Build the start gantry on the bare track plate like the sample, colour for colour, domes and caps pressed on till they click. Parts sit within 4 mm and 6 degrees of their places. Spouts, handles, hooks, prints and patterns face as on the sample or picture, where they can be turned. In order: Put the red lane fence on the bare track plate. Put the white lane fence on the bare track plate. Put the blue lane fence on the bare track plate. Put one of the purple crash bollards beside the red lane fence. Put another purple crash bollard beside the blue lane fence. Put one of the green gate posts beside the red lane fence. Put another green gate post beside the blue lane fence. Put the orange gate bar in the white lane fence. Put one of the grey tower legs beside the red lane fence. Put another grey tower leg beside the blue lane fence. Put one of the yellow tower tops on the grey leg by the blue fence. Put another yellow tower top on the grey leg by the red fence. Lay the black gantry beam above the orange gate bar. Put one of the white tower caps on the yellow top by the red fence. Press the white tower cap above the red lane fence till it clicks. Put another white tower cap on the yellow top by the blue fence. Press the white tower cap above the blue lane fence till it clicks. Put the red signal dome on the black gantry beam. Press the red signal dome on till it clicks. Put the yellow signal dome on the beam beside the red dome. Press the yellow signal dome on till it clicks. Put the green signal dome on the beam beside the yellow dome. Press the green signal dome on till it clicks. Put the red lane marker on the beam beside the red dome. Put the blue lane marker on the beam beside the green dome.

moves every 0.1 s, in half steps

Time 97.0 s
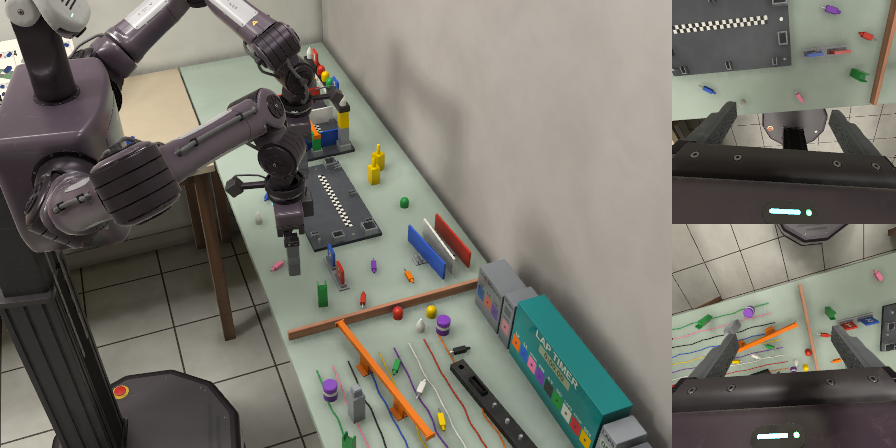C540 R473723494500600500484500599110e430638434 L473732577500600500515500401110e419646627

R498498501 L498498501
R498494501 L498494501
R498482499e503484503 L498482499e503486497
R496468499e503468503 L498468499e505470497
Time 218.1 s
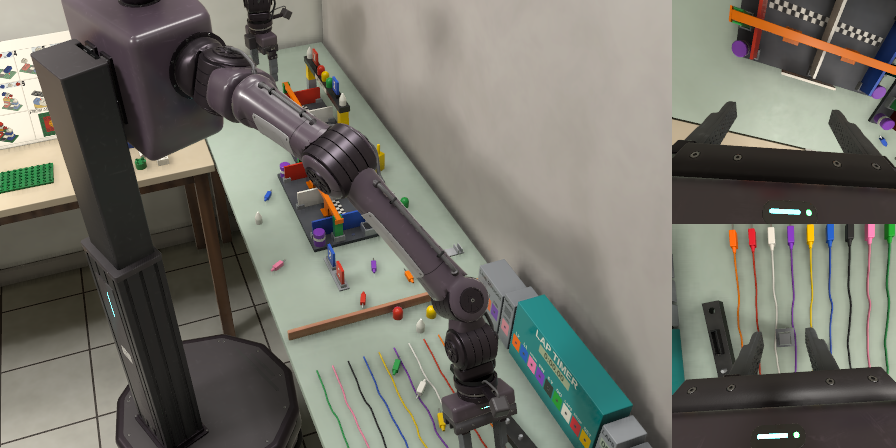C540 R554773415514592463407500464049e495660474 L441751716500600500551500414110e380649690

R498538499
R498540499e519540528
R498534501
R492528498
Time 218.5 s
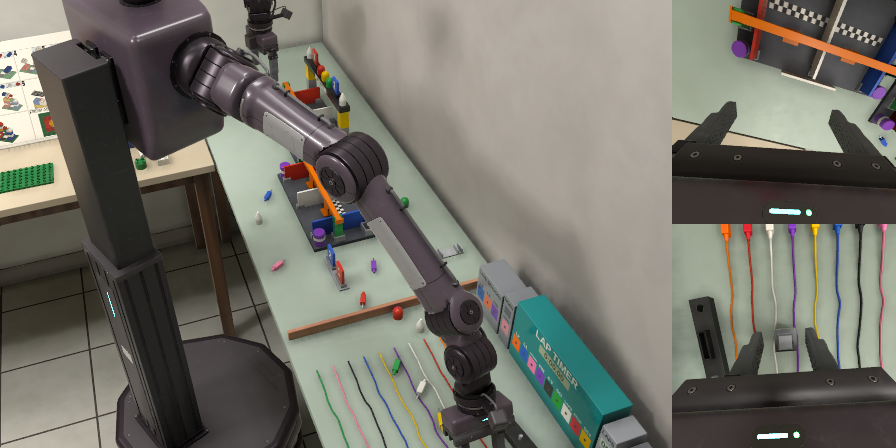C540 R555781415514592463407500464049e500667480 L441751716500600500551500414110e380649690

R494514500
hold
hold
R498496499
R498496499498500499464
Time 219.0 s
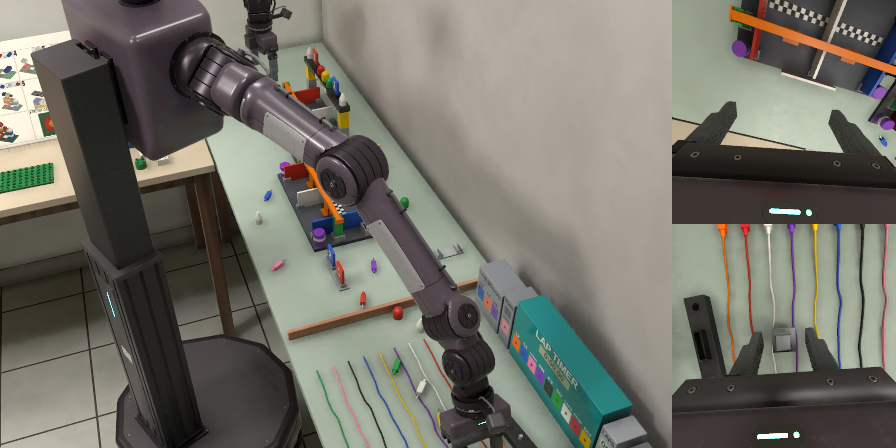C540 R554782415514592463407500464049e500669481 L441751717500600500551500414110e379649690

hold
hold
hold
hold
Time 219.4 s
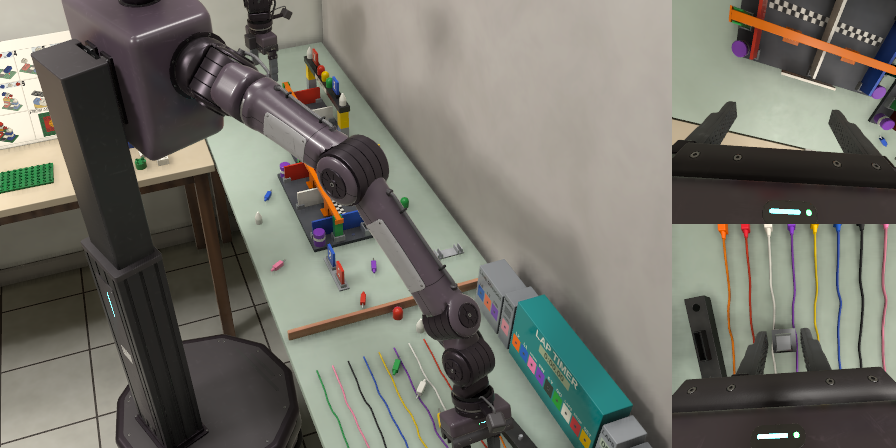C540 R554782415514591462407500464031e500669481 L441751716500600500551500414110e380649690

hold
hold
hold
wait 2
R498484499
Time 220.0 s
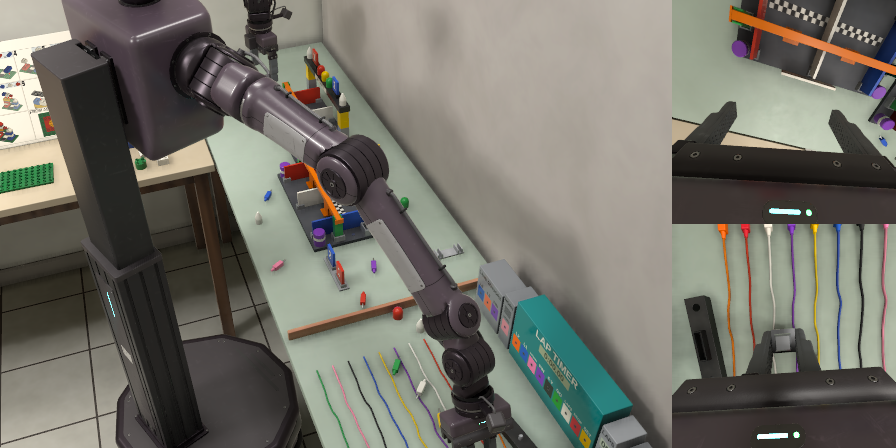C540 R554782415514591462407499464024e500669481 L441751716500600500551500414110e379649690

R498470501
R493456511
R489448524
R484452550502502501500e461448460 Le507502498
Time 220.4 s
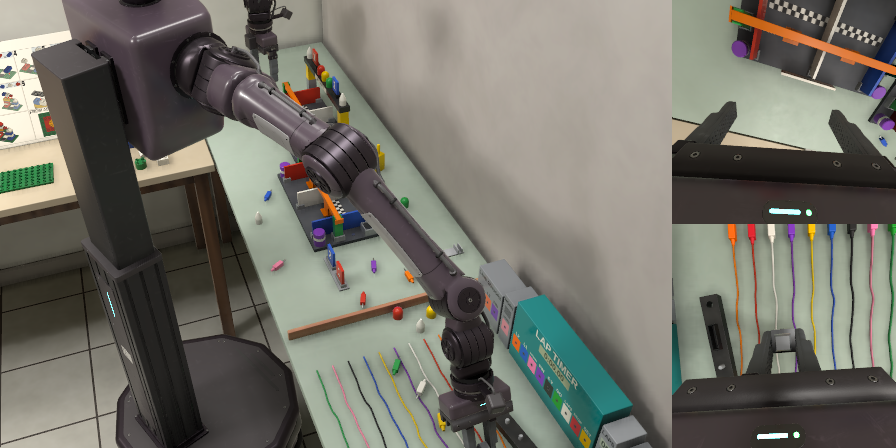C540 R553773419515591462407500464024e495659474 L441751716500600500551500414110e379649690

R479464575e461452469 Le507502498
R475476591500500500500
R477484599
R476490603
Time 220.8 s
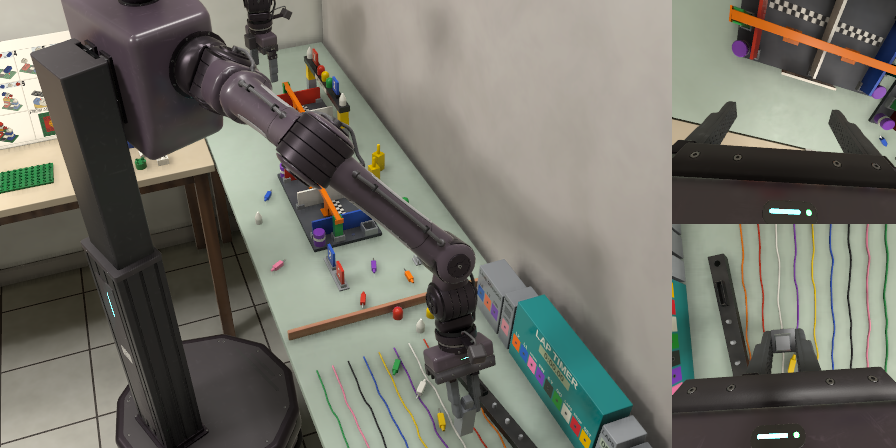C540 R548768439515591462407500464024e487650468 L441751717500600500551500414110e380649690

R474494603
R472496602500502500500
R472496600
R472498602
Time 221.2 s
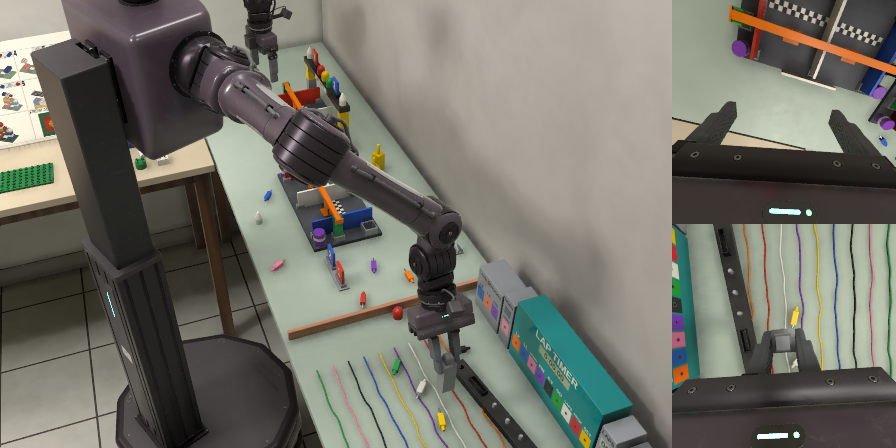C540 R543767462515591462406500465024e485649467 L441751716500600500551500414110e380649690

R472498602
R474498601
R474498601
R474498603
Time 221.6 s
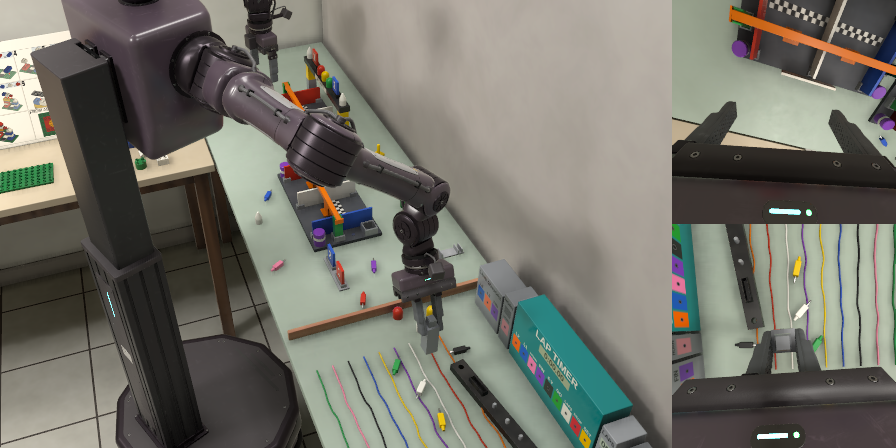C540 R537767485514591462406500465024e490652470 L441751717500600500551500414110e380649690

R472498602500502500500
R472500602
R474500603
R474500601
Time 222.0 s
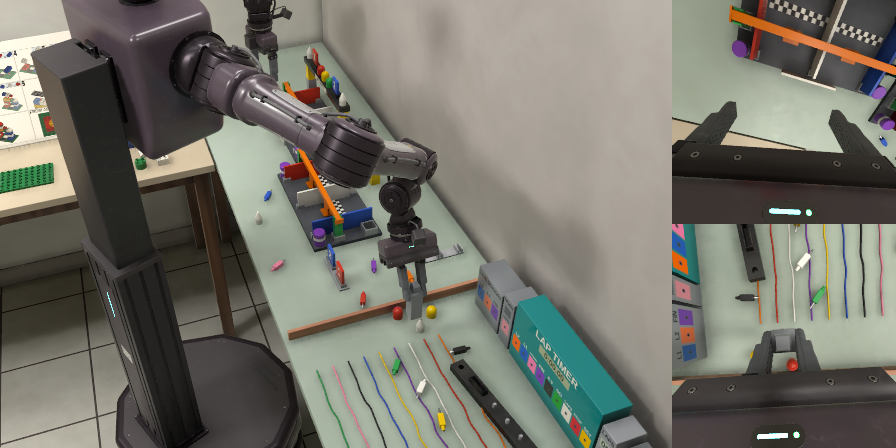C540 R532767509514591462406500466024e499659478 L441751717500600500551500414110e379649690

R474498601e552536566
R472500600e552534574
R474500603e553526587
R470502602e554510600
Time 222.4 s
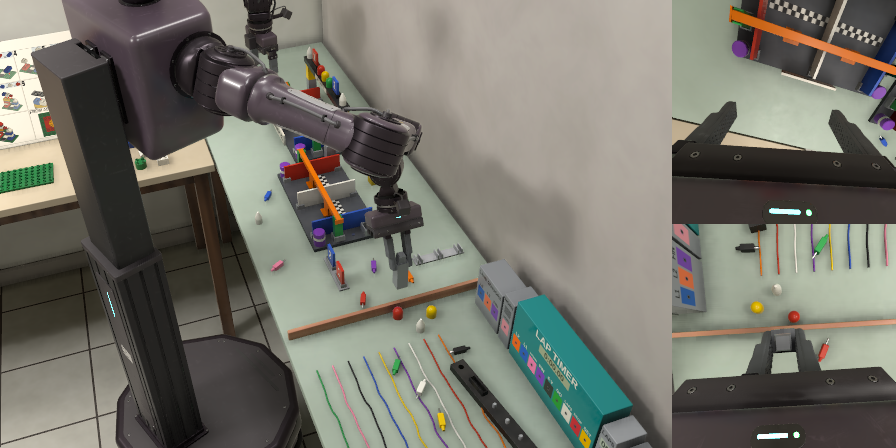C540 R526767532514591462406500466024e510665493 L441751717500600500551500414110e379649690

R474498603500502500500e551494609
R475498599e541492615
R475500599e530492616
R472502600e520490624
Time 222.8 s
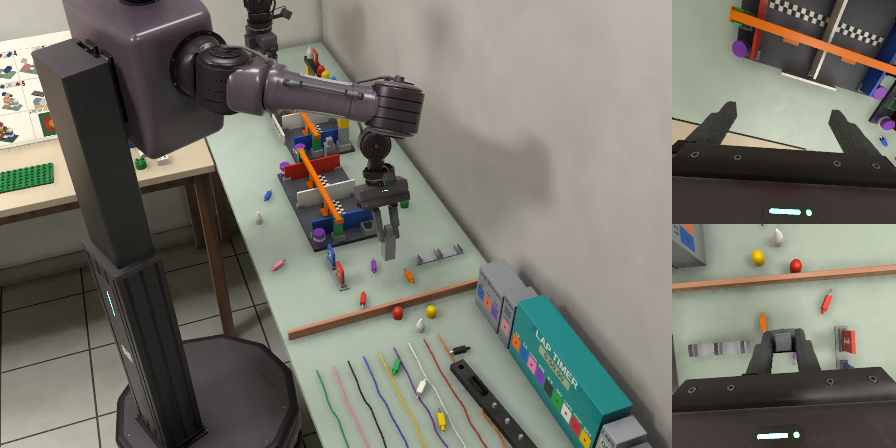C540 R521768554514591461406500467024e519664518 L441751717500600500551500414110e379649690

R472502602e510480629
R473502598e499476626
R474502595e488482619
R477506585500502500500e480490602
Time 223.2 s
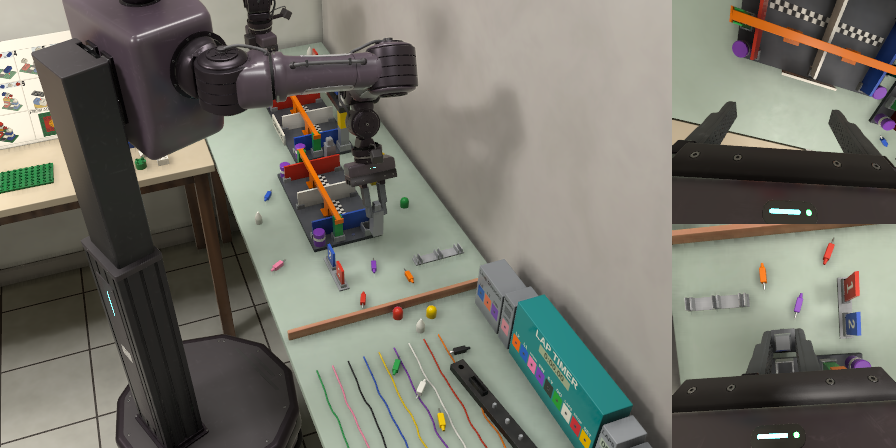C540 R515769576514591461406500467024e519659545 L441751717500600500551500414110e379649690

R480506573e476500587
R484510560e477508568
R488514542e480518549
R495516526e486516529
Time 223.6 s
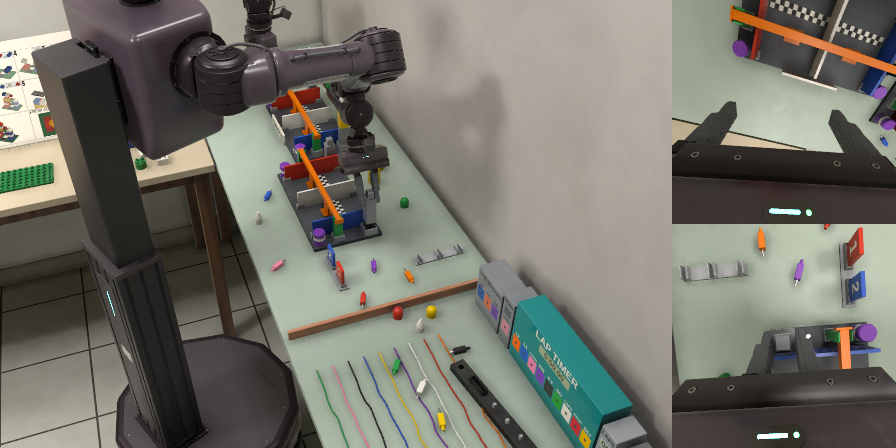C540 R512771589513591461405500468024e514660560 L441751717500600500551500414110e379649690

R497520510
R498514499
hold
hold
hold
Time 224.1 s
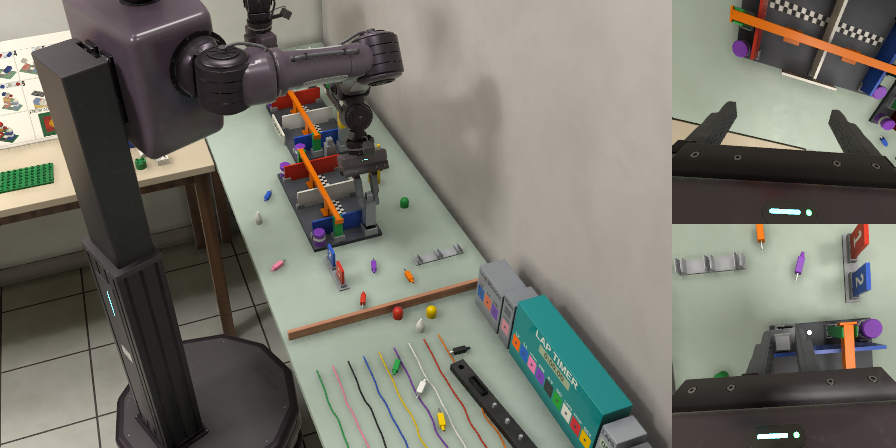C540 R512773590513591461405500467024e513662562 L441751717500600500551500414110e379649690

hold
R501500496
R502500492
hold
hold
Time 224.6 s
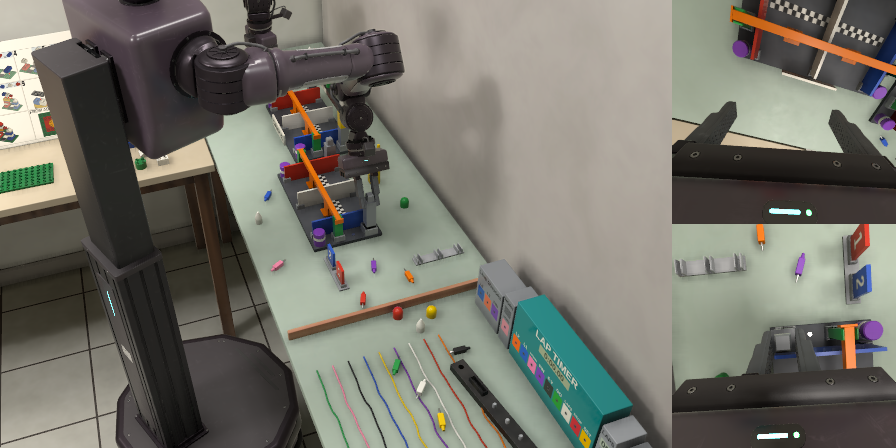C540 R512774589513591461405500467024e514662561 L441751717500600500551500414110e379649690

hold
R499502498
R499506498
R499508498
R499510498
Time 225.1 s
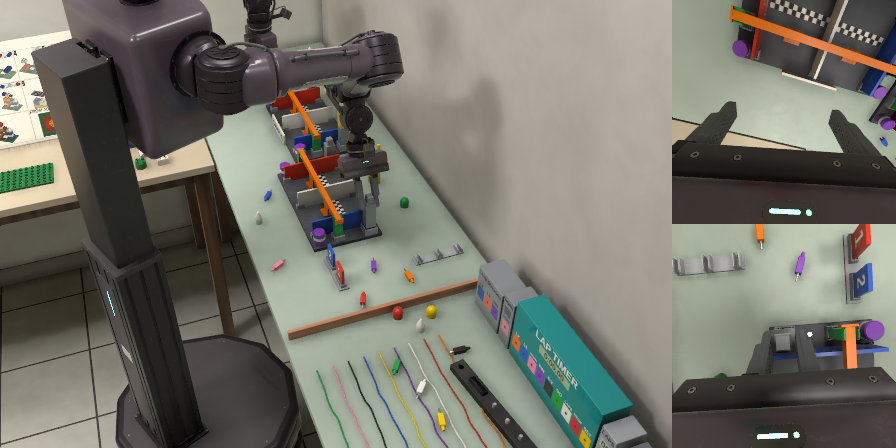C540 R512775589513591461405500467024e513663562 L441751717500600500551500414110e379649690

R501514498
R501516498
R499516498
R499516498
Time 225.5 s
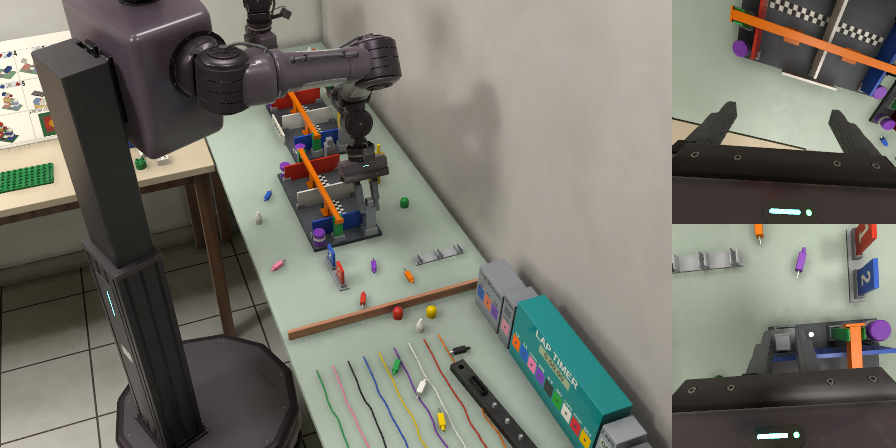C540 R512778589513591461405500467024e512665563 L441751717500600500551500414110e379649690

R499516498
R499514496
hold
R499508496502500501500
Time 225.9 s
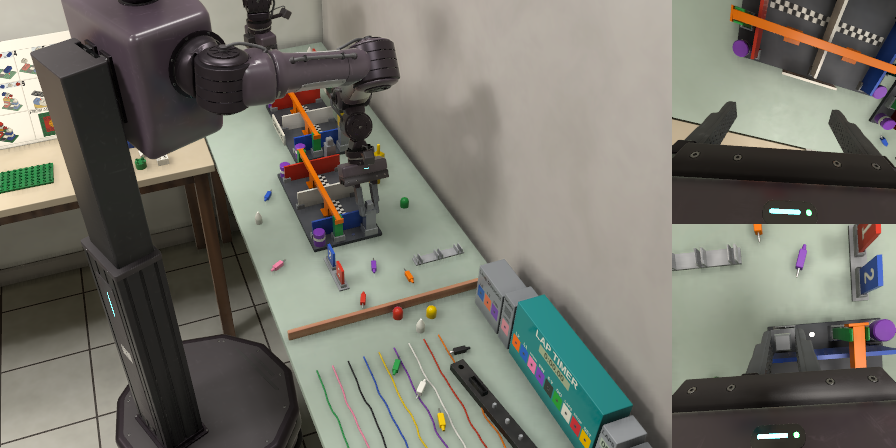C540 R512780589514591461405500467024e512667563 L441751717500600500551500414110e379649690

hold
hold
R499504498500500500525
R499500498
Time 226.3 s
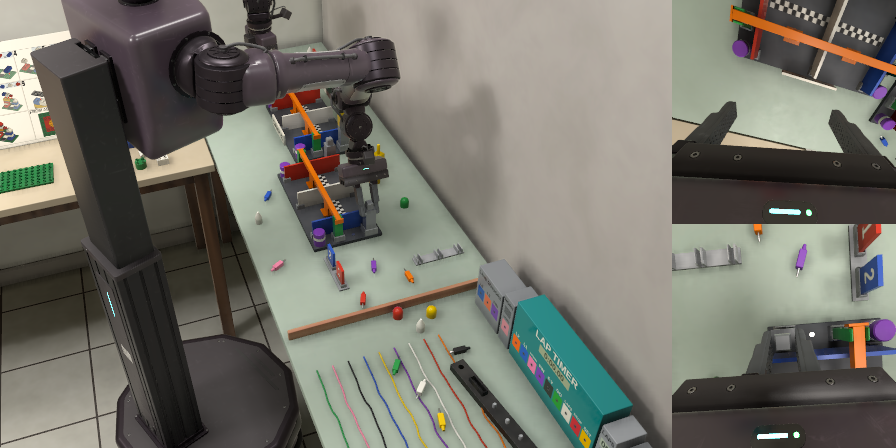C540 R512780589514591461405500467024e512667563 L441751717500600500551500414110e379649690

hold
hold
R499498498
R499494496
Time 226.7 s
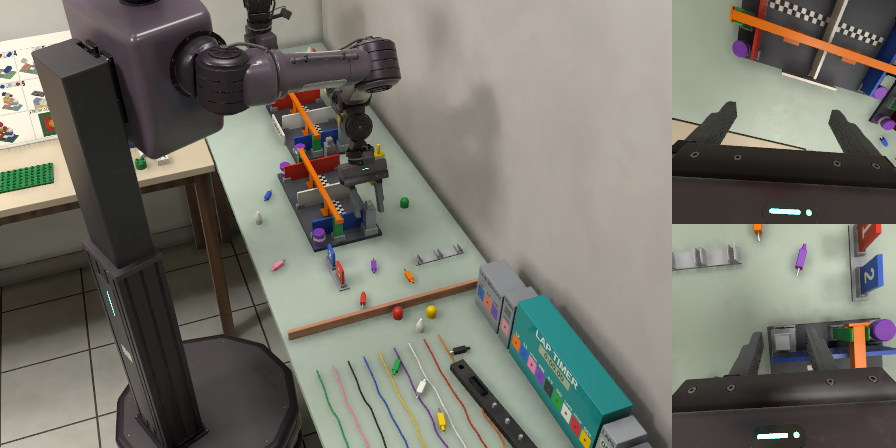C540 R512780589513591461405500467049e512667563 L441751717500600500551500414110e379649690

R501480498
R500468500502500501500
R501456513504500501500
R502452530508498502500
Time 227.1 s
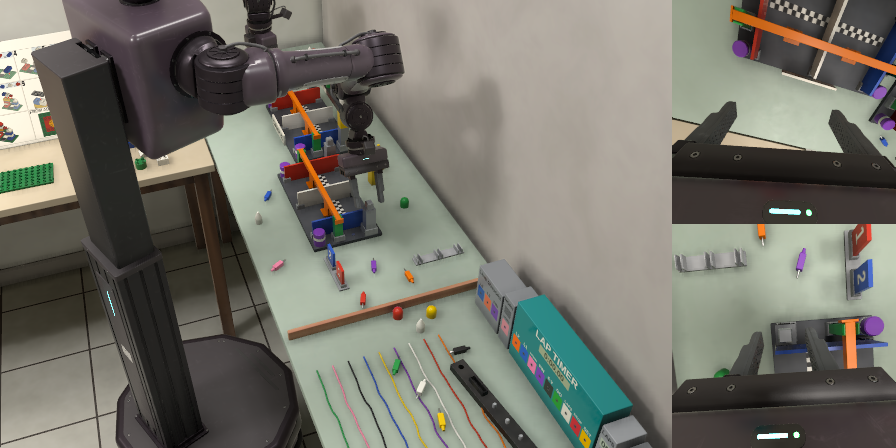C540 R512772592513592463406500467049e514663561 L441751717500600500551500414110e379649690

R506460560514498504500
R508476585519498507500e489484526
R509488602521496508500
R510496608523496508500
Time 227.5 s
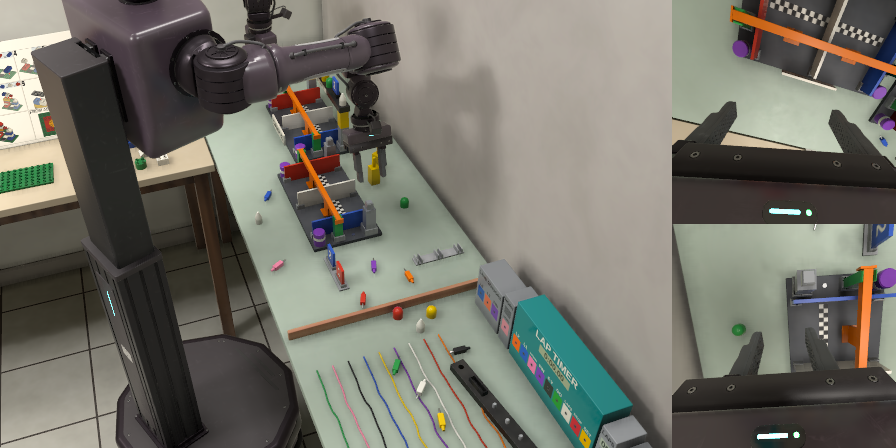C540 R514767612509597477406500465049e512659565 L441751717500600500551500414110e379648690

R508500606525496509500
R508500600523496508500
R506502591521496508500
R507506581519496507500
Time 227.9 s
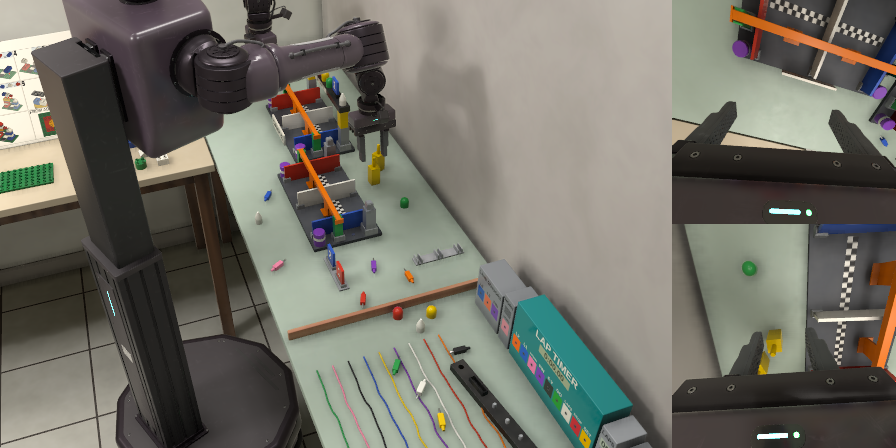C540 R516768634503600493408500462049e507662573 L441751717500600500551500414110e379648690

R506512562515498504500
R504516547512498503500
R501520525508498502500
R500520508504500501500
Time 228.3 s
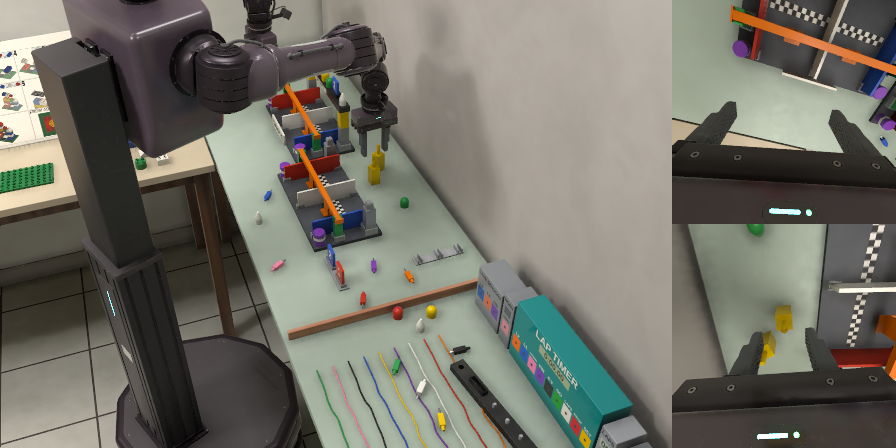C540 R517772644500600500408500461049e502666579 L441751717500600500551500414110e379648690

R499514498
R499502496
hold
R499498496
R499500496
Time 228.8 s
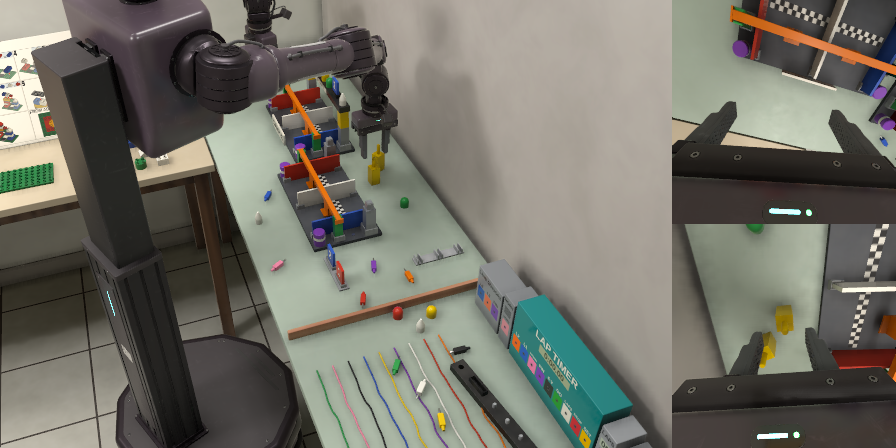C540 R517773644500600500408500461049e501668579 L441751717500600500551500414110e379648690

R499512496
R498524493
R497536495
R499544496
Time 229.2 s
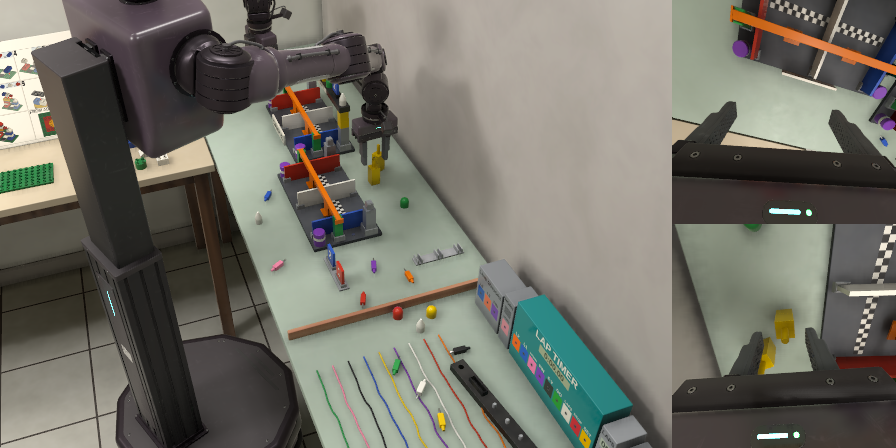C540 R517780644500600500408500461049e499672581 L441751717500600500551500414110e379648690

R497544495
R499538496
R499528496
R499518496
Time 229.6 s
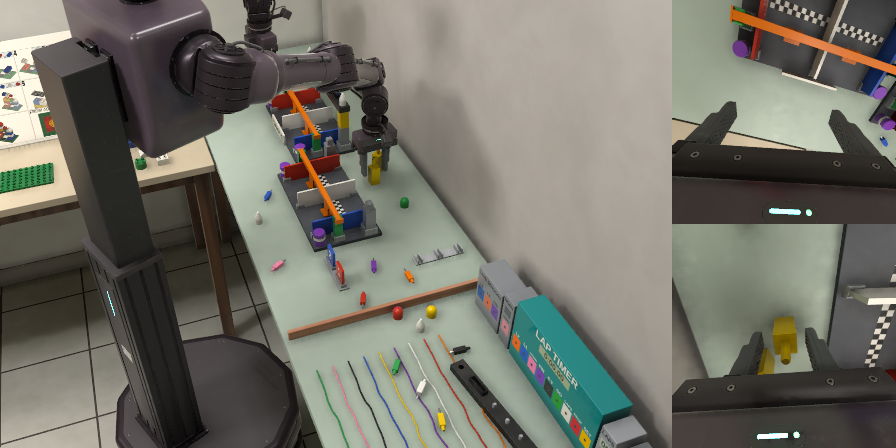C540 R517788644500600500408500461049e492679584 L441751717500600500551500414110e379648690

R497508495e487508509
Re495500505
hold
hold
hold
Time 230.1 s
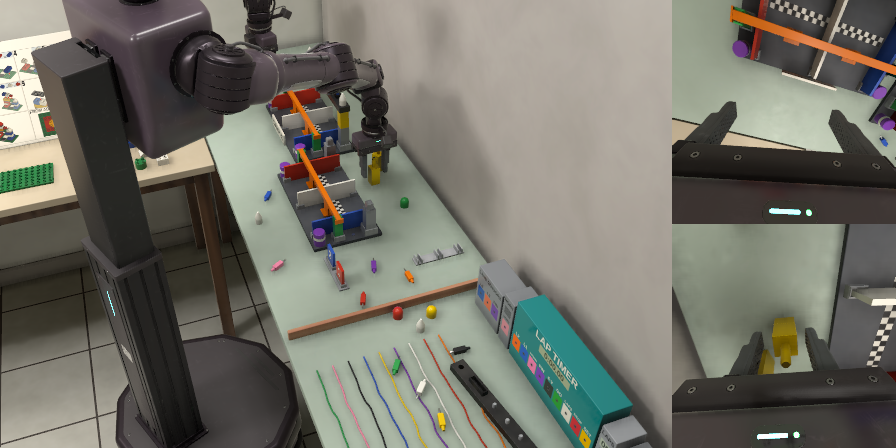C540 R517789644500600500408500461049e492679584 L441751717500600500551500414110e379649690

hold
R498496491
R496496491
hold
hold
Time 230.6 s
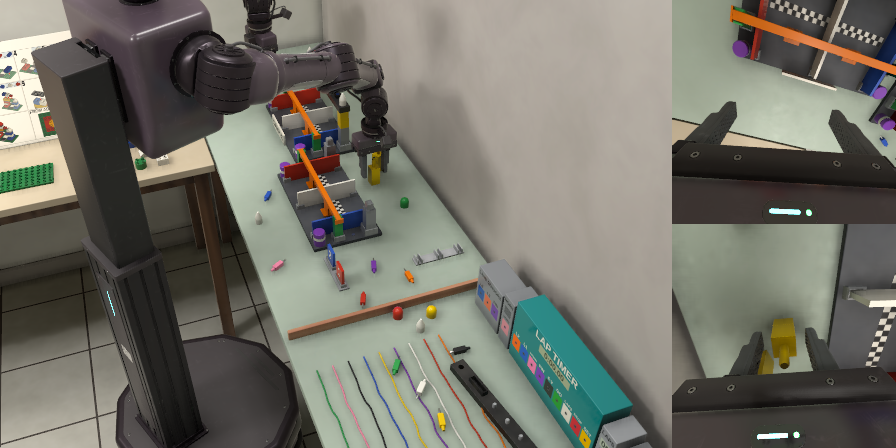C540 R517789644500600500408500461049e493679584 L441751717500600500551500414110e379649690

hold
R498498493500500500464
hold
hold
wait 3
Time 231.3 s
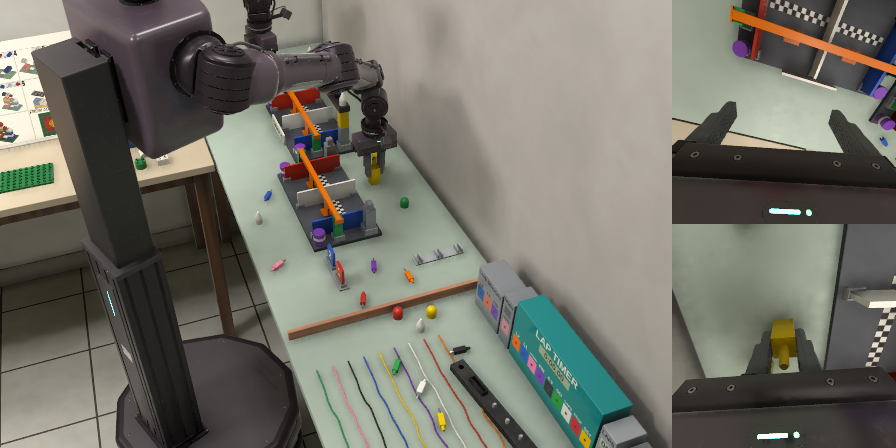C540 R517789643500600500408500461024e493679584 L441751717500600500551500414110e379649690

hold
hold
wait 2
R497484495
R498470493
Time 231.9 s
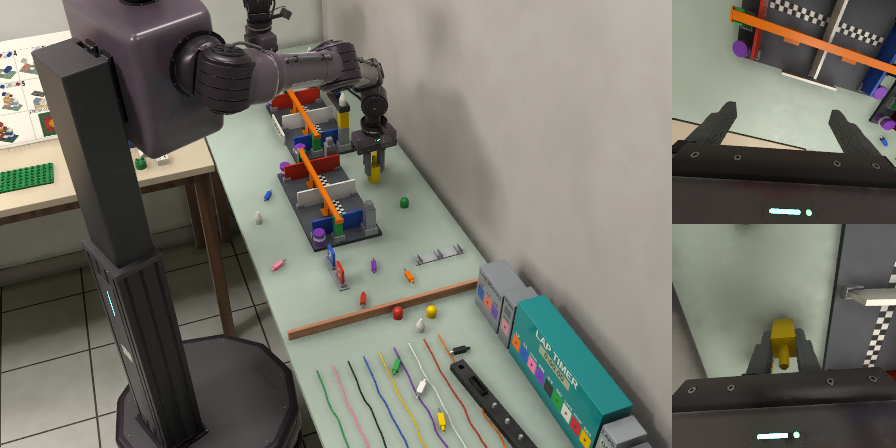C540 R517787644500600500408500461024e494678583 L441751717500600500551500414110e379649690

R498458483
R498450470
R495446451500502500500
R491446433500504500500
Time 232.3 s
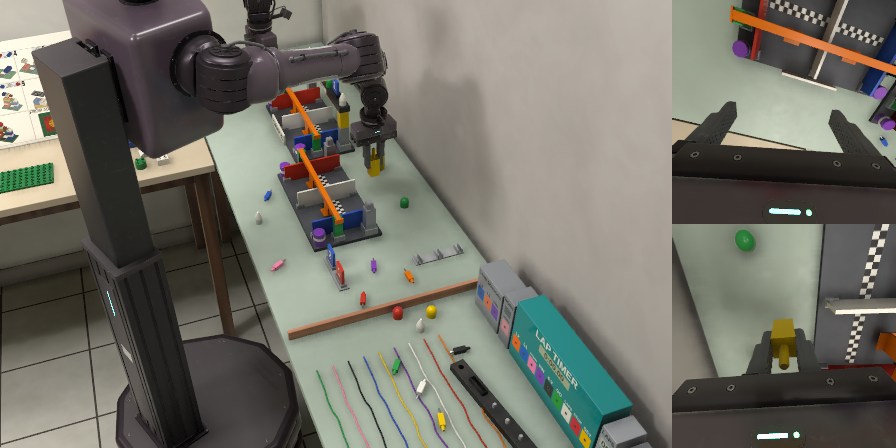C540 R516776636501600500407501462024e505669574 L441751717500600500551500414110e379649690

R491450419
R490456408499502502500
R489460404499504502500
R489462404499504502500
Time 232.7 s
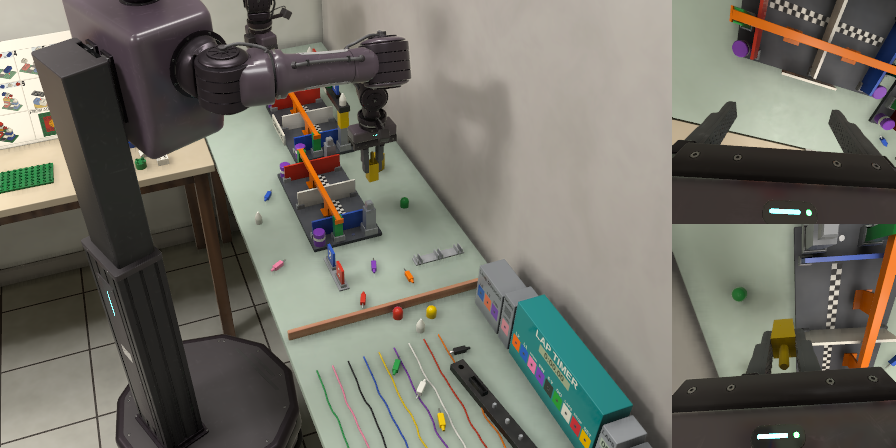C540 R514767616500600500406501465024e517660554 L441751717500600500551500414110e379649690

R489464406e522470419
R489468410500504500500
R491474419
R492480429498502501500
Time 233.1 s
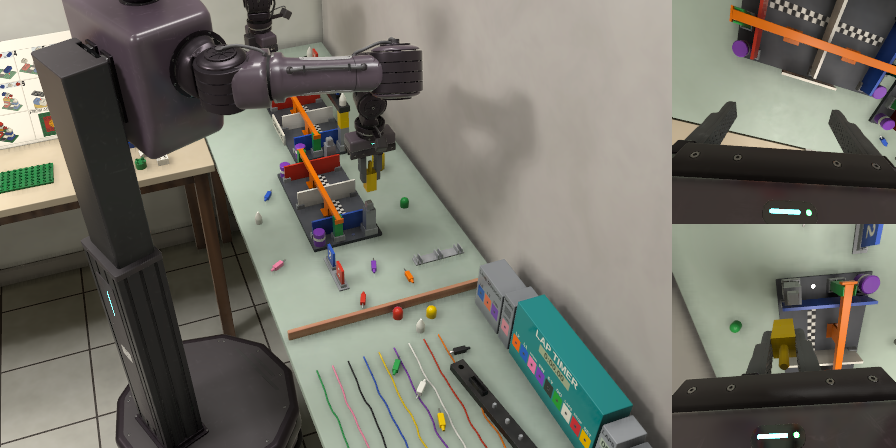C540 R512760597500600501406501467024e520655534 L441751717500600500551500414110e379649690

R494490440498502501500
R496500453
R497510472
R497518489
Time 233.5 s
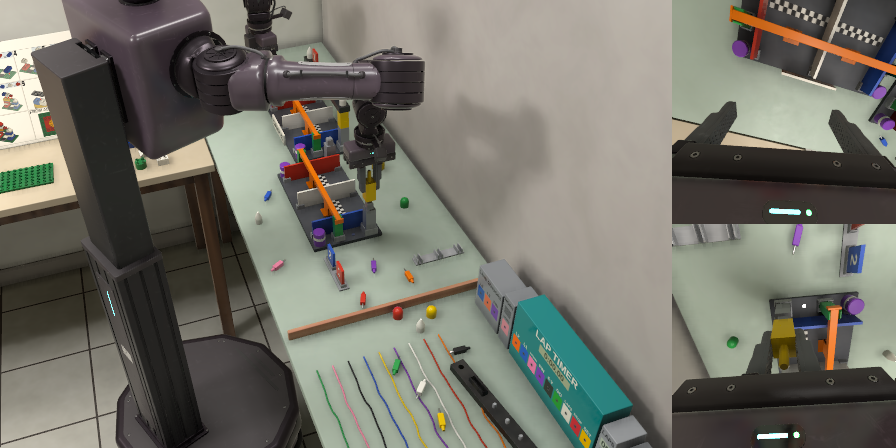C540 R512761589500600500405500468024e520655525 L441751717500600500551500414110e379649690

R499514496
hold
hold
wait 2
R498498499
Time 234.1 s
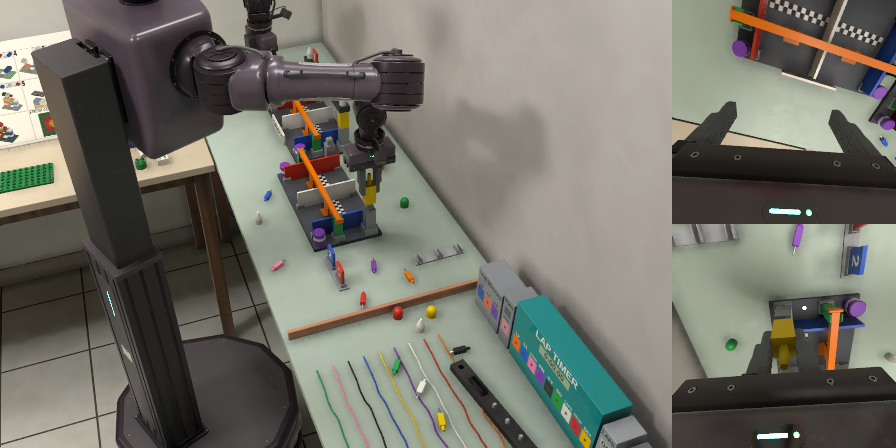C540 R512762589500600500405500468024e520655526 L441751717500600500551500414110e379649690

R499498502
R499498504
hold
hold
